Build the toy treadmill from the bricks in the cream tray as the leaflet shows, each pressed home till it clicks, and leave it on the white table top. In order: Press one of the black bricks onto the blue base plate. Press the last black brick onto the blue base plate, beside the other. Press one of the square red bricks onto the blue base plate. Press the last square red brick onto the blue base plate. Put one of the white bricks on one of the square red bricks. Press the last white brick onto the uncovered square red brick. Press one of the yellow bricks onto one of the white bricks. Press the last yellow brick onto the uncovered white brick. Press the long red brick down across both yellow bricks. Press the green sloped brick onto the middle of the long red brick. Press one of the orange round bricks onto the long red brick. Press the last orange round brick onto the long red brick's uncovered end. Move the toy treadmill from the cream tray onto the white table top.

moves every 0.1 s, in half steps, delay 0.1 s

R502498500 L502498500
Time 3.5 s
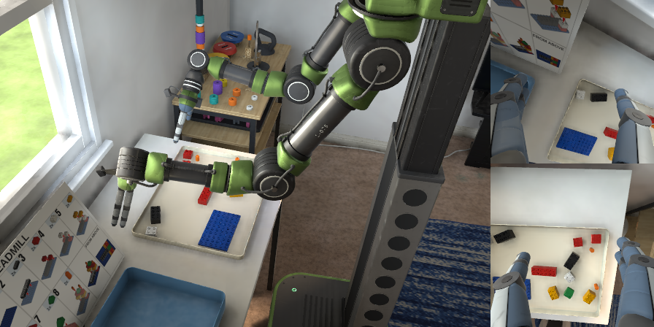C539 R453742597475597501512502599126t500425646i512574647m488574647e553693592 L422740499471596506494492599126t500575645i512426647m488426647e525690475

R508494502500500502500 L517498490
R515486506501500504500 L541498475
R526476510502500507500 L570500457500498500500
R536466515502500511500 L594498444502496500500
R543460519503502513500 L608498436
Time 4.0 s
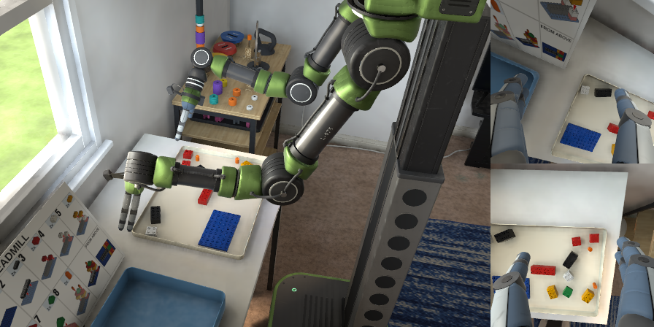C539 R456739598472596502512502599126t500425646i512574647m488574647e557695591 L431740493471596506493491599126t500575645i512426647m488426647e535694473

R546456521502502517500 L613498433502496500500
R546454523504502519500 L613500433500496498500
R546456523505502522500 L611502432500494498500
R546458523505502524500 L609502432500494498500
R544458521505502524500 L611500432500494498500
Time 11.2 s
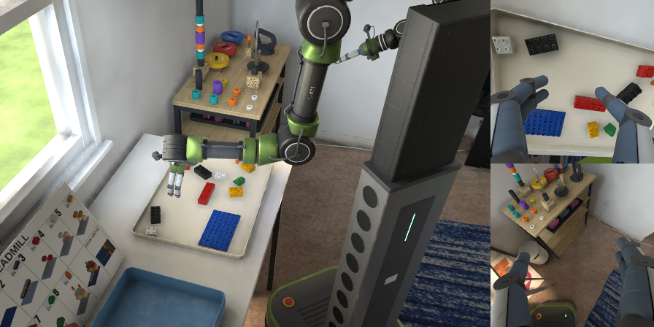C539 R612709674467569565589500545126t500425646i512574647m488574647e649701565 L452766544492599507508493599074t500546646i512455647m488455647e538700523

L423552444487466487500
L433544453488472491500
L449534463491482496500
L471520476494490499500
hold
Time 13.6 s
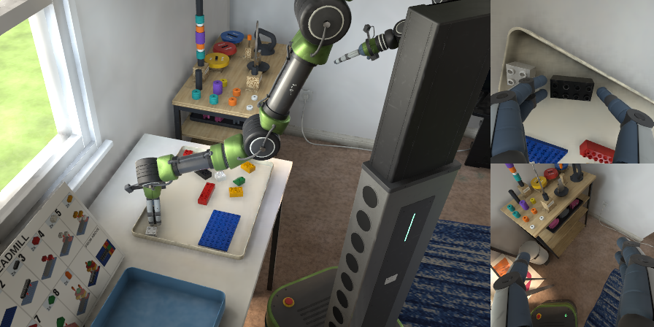C539 R612709674467569565589500545126t500425646i512574647m488574647e648701565 L436785534500600497485503599075t500547646i512455647m488455647e519696521

hold
Lt500495500i500505500m500505500
L502500500
Lt500495500i500505500m500505500
Lt500495500i500505500m500505500
Lt500495500i500505500m500505500
Lt500495500i500505500m500505500
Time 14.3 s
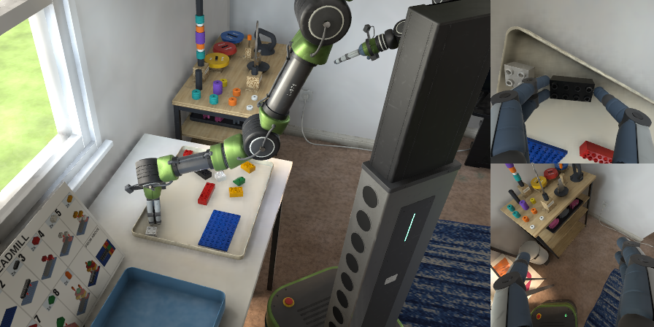C539 R612709674467569565589500545126t500425646i512574647m488574647e648701565 L436785534500600497485503599063t500540646i512460647m488460647e519696521

Lt500499500i500501500m500501500
Lt500489498i500508499m500508499
Lt500478495i500516497m500516497
Lt500470491i500523495m500523495
Lt500472492
Lt500471492i500525495m500525495
L502498499
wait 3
L502490499
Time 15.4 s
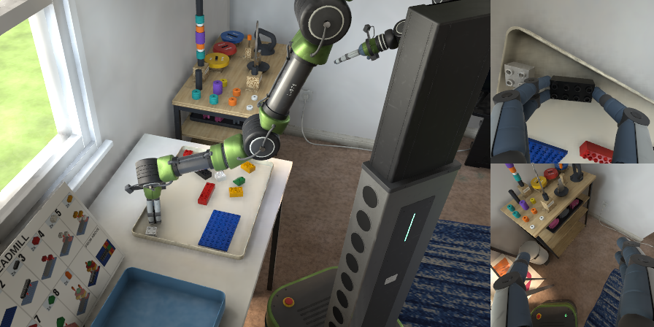C539 R612709674467569565589500545126t500425646i512574647m488574647e648701565 L436785534500600497485503599057t500536645i512462646m488462646e519696521

L502474499
L517462498500502500500
L545458494500506500500
L576466492500512500500
L601476490500520500500
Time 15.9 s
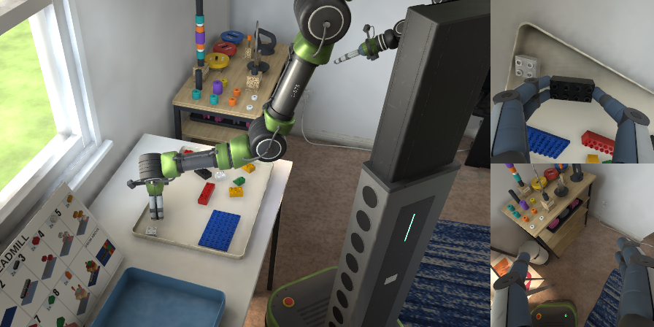C539 R612709674468569565589500545126t500425646i512574647m488574647e648701565 L442778533500600497488503599057t500536645i512462646m488462646e527699522

L616486489500524500500
L623492486500528498500
L623494486500528498500
L623496486500530498500
L623496486500530500500
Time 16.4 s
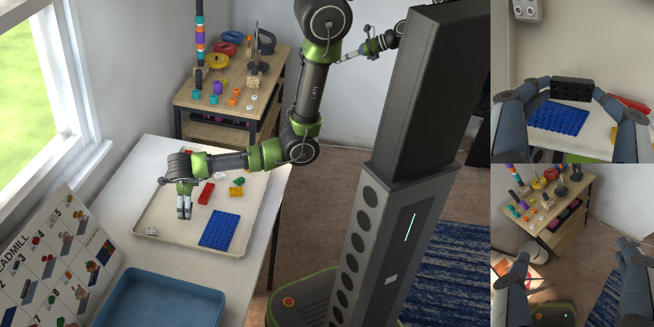C539 R613709674467569565589500545126t500425646i512574647m488574647e649701565 L468776531500600498509502600057t500536645i512462646m488462646e550701523

L621498486500528500500
L610502488500522500500
L591508489499516498500
L565514493499510498500
L538522495
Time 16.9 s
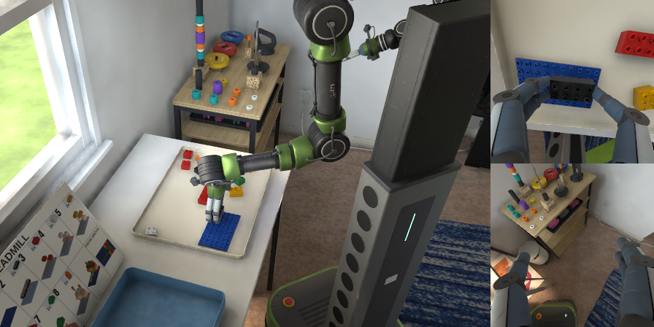C539 R613709674467569565589500545126t500425646i512574647m488574647e649701565 L490777528499600498525503597057t500536645i512462646m488462646e568699526

L517522496500504500500
L505514497500502500500
hold
hold
hold
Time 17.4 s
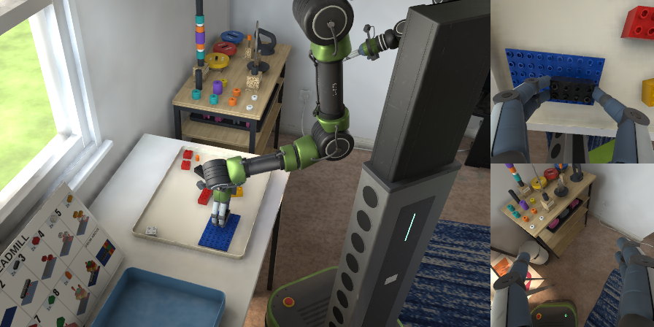C539 R613709674467569565589500545126t500425646i512574647m488574647e649701565 L492780528499600497526503597057t500536645i512462646m488462646e569699526

L502502500
L502506500500500502500
L502510500
L500510500
L500508500
L500508500
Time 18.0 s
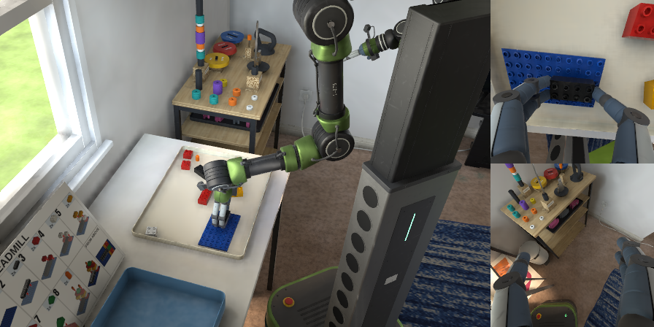C539 R613709674467569565589500545126t500425646i512574647m488574647e649701565 L492782528499600497526503596057t500536645i512462646m488462646e569699526

L500510498
L500514498
L500516498
L500522498
L500526498500500500500
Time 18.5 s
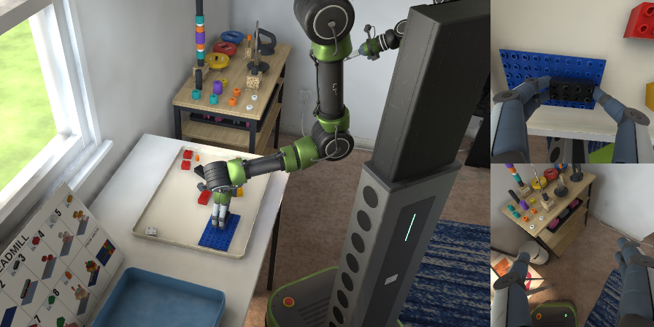C539 R613709674467569565589500545126t500425646i512574647m488574647e649701565 L492783528498600497526504596057t500536645i512462646m488462646e569699526

L500530498
hold
hold
L502514499
L502504499
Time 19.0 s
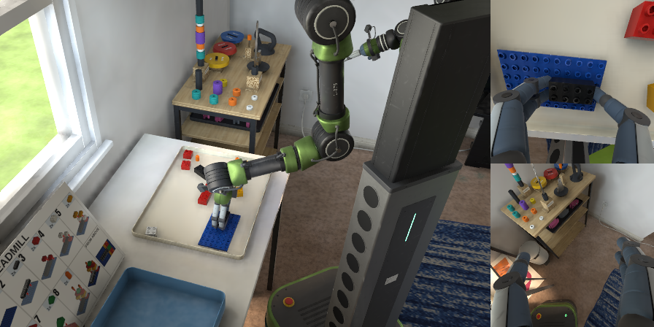C539 R613710674467569565589500545126t500425646i512574647m488574647e649701565 L492784528498600497526503596057t500536644i512462646m488462646e569699526

L502502499
hold
hold
hold
Lt500478495i500518497m500518497
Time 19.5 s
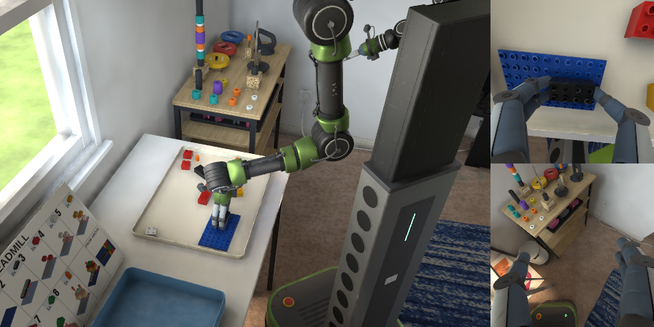C539 R613709674467569565589500545126t500425646i512574647m488574647e648701565 L492783528498600497526504596057t500536644i512462646m488462646e569699526

Lt500493499i500506499m500506499
Lt500501500i500499500m500499500
Lt500502500i500498500m500498500
Lt500503500i500497500m500497500
Lt500504500i500496500m500496500
Lt500507501i500495500m500495500
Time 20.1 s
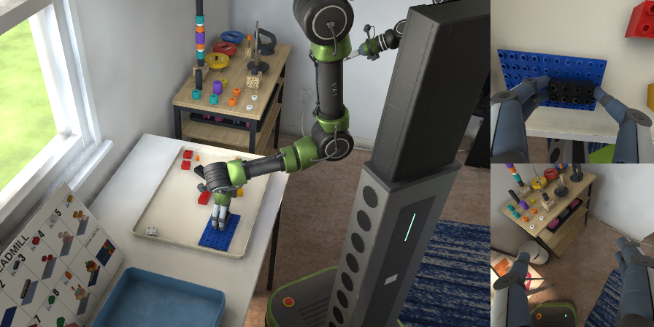C539 R613709674467569565589500545126t500425646i512574647m488574647e648701565 L492784528498600497526503596064t500539644i512458646m488458646e569699526

Lt500508501i500498500m500498500
L500500498t500504501
hold
L500496498t500499500
L500478498
L501458496500498500500t500499500
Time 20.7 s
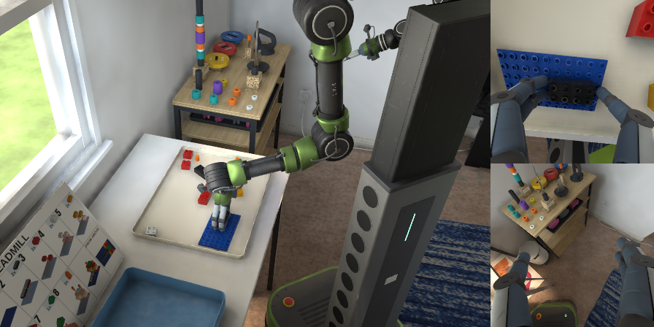C539 R613709674467569565589500545126t500425646i512574647m488574647e649701565 L492783528498600497526504596073t500546645i512456646m488456646e569699526

L500452482502488499500
L500460465504476499500
L502476451504468499500
L501490445504466499500
L501506453502472499500
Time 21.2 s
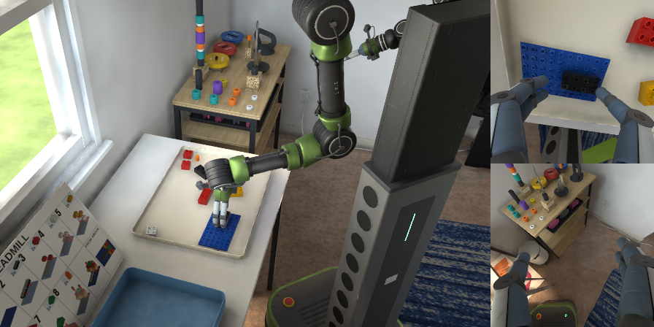C539 R613709674467569565589500545126t500425646i512574647m488574647e649701565 L492776522499600499512501599072t500545645i512456646m488456646e571698530

L500520467502480499500
L500530482
L500534492500494500500
L501532496
L502534499
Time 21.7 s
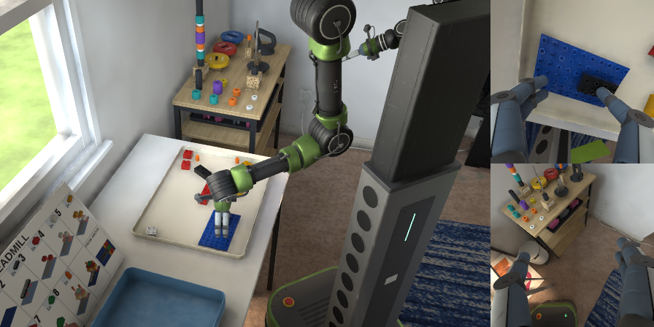C539 R613709674467569565589500545126t500425646i512574647m488574647e648701565 L492779517499600501500499600073t500546645i512456646m488456646e568699531

L502534499
L502530499t500498502
L502518500t500498503
L500504500
L500492500t500497503
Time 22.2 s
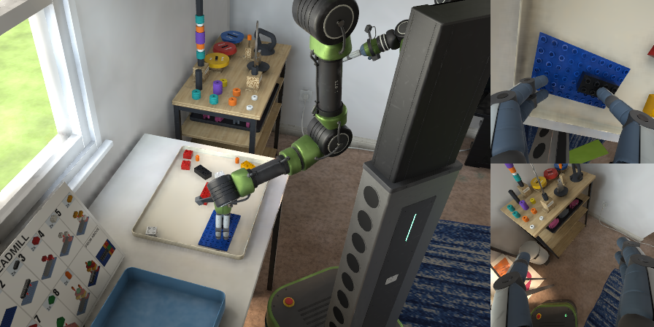C539 R613709674467569565589500545126t500425646i512574647m488574647e649701565 L492780517499600505500495600073t500546645i512456646m488456646e567699531

L500482500490500498500
L500482500
Lt500499500
Lt500501499
hold
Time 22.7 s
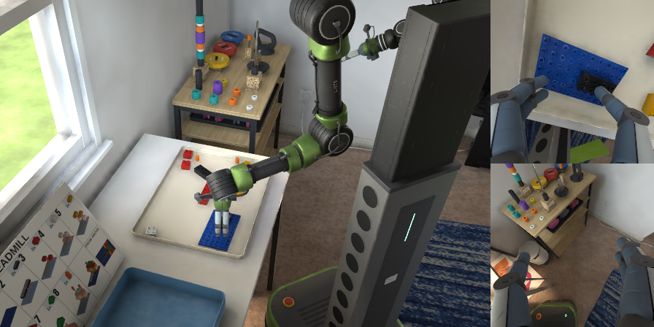C539 R613709674467569565589500545126t500425646i512574647m488574647e648701565 L492777517500600501500499600070t500543647i512456646m488456646e569699531

hold
Lt500501499
hold
L500502498
L499502498
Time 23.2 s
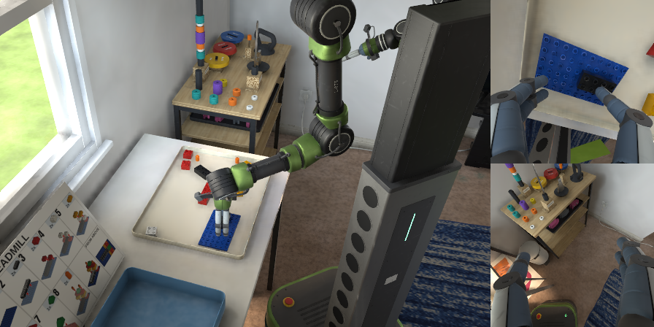C539 R613709674467569565589500545126t500425646i512574647m488574647e648701565 L492777517500600500500500600072t500545645i512456646m488456646e569699531

hold
hold
hold
L499484504500502500500t500496500i500504500m500504500
L497470514500506500500t500488500i500512500m500512500
L491462539500512500500t500488500i500512500m500512500
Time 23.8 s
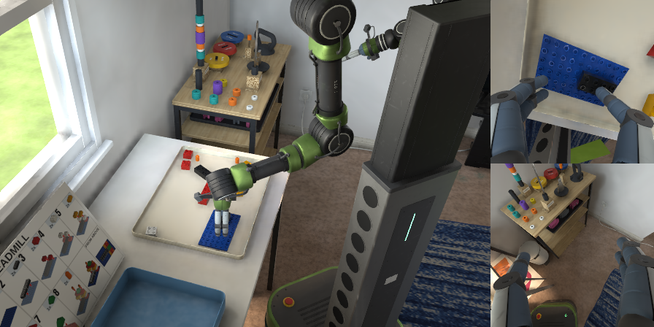C539 R613709674467569565589500545126t500425646i512574647m488574647e649701565 L492776517500600500501500600069t500543645i512458646m488458646e569699531

L482464566500518500500t500497500i500502500m500502500
L475474593500526500500t500492498i500506499m500506499
L470484608500532500500t500497500i500503500m500503500
L468492616502536500500t500492499i500507499m500507499
L465496619501538502500t500484496i500513498m500513498
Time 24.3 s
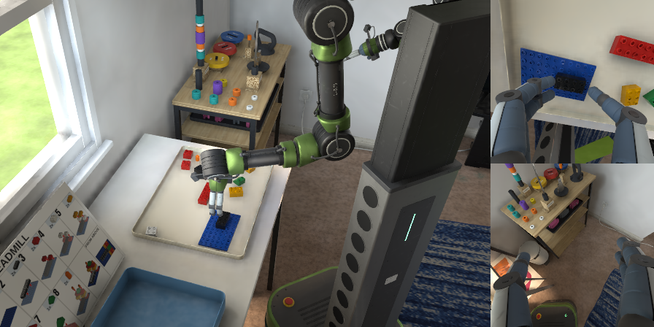C539 R613709674467569565589500545126t500425646i512574647m488574647e649701565 L487770535500600499518501598046t500531645i512468646m488468646e568699524

L467500620501540502500t500498500i500502500m500502500
L467500620500542502500t500504501i500498501m500498501
L467500620500542500500
L467500620500542500500
L467500620502540500500t500502501
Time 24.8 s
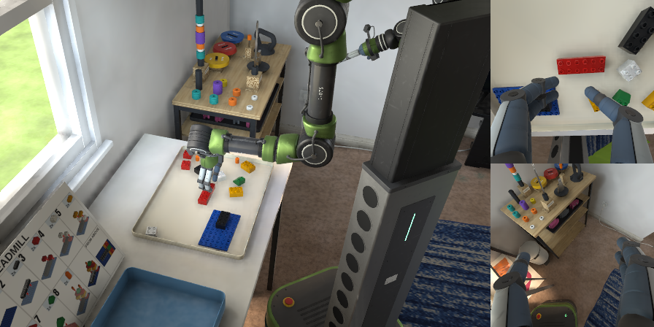C539 R613709674467569565589500545126t500425646i512574647m488574647e649701565 L480770561499600498547503588042t500530645i512471646m488471646e552701522

L465502619502536500500
L466510613502532500500
L471522602500528500500
L480534573500520500500
L489538545500514500500
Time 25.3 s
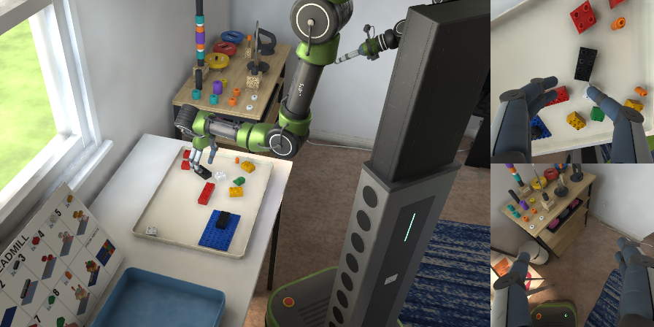C539 R612709674467569565589500545126t500425646i512574647m488574647e648701565 L472773586498600498568503573044t500531646i512470647m488470647e533699532

L495528519
hold
hold
hold
hold
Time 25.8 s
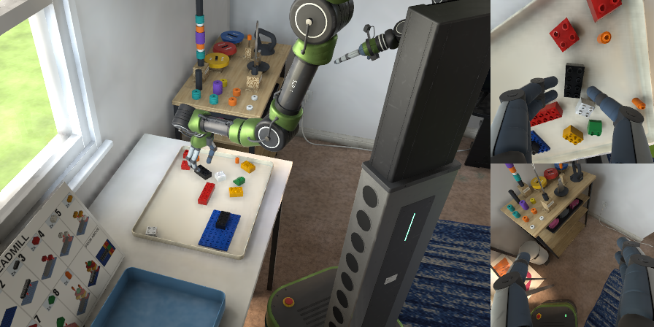C539 R613709674467569565589500545126t500425646i512574647m488574647e648701565 L471777590498600498571503570044t500531646i512470647m488470647e531699534

L502512500
L504524501
L504532501
L502530499502500500500
L500524498
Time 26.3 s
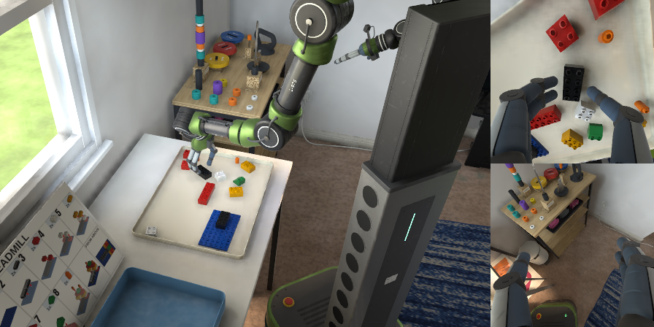C539 R613709674467569565589500545126t500425646i512574647m488574647e648701565 L472782590498600498571503570044t500531646i512470647m488470647e530698535

L500518498
hold
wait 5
L502498499
hold
hold
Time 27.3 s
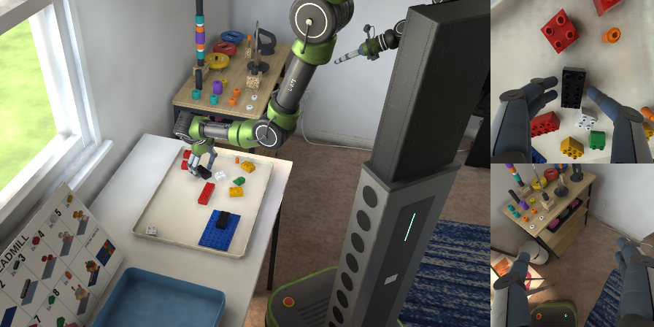C539 R613709674467569565589500545126t500425646i512574647m488574647e648701565 L472785590498600499571502570044t500531646i512470647m488470647e529698535

Lt500495500i500505500m500505500
hold
Lt500495500i500505500m500505500
Lt500495500i500505500m500505500
Lt500495500i500505500m500505500
Lt500495500i500505500m500505500
